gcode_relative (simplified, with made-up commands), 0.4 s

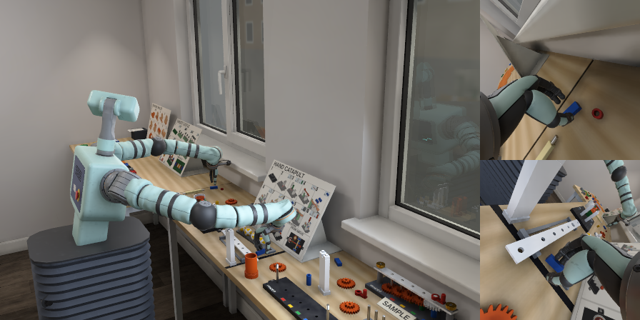R 535 -407 28, 0 0 -100, -19 98 0, 29, tips 13 18 104, 17 60 105, 3 60 104. L 694 387 38, 0 0 -100, -23 -97 0, 30, tips 12 -18 104, 18 -61 105, 3 -61 105. Base. Camera -231 -1771 816, 43 86 -27, 89 -46 -3

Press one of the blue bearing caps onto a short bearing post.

T1 G91 G1 X-2.4 Y12.6 Z0.7 A0.0 B0.0 C0.0 S30.0
T1 M100 (middle) 1.1 -0.3 0.6
T2 G91 G1 X0.3 Y-0.2 Z-0.2 A0.0 B0.0 C0.0 S29.8
